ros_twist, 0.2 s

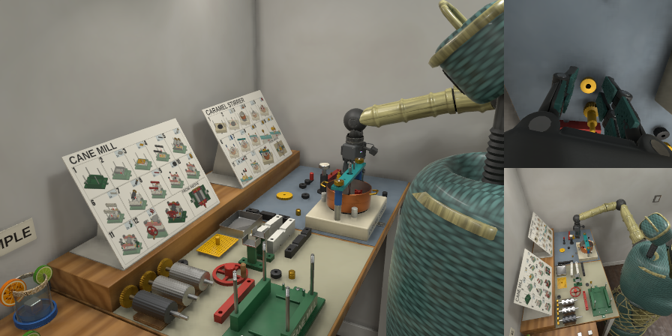R 756 -415 32, -1 0 -100, -18 98 0, 43. Base. Camera -284 712 632, 79 -51 -34, -55 -83 -3

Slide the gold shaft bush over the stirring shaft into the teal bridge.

twist: {linear: {x: -0.003, y: 0.001, z: -0.030}, angular: {x: 0.00, y: 0.00, z: 0.00}}
gripper: {position: 0.043}
cmd_vel: {linear: {x: 0.000, y: 0.000}, angular: {z: 0.00}}
